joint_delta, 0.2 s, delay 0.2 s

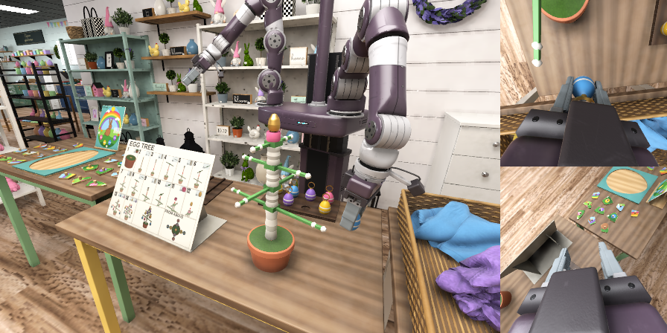R joints 48 -7 1 141 -88 -18 71, 354 -416 1226, 68 -31 -67, -41 -91 1, 56. L joints 37 58 -5 97 14 37 -134, 418 414 935, 0 -18 -98, -100 -8 2, 38. Torso joints 799. Base. Camera 934 618 1269, -63 -68 -36, -73 68 -1

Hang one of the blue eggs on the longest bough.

L465596482368492546548490 B500500500
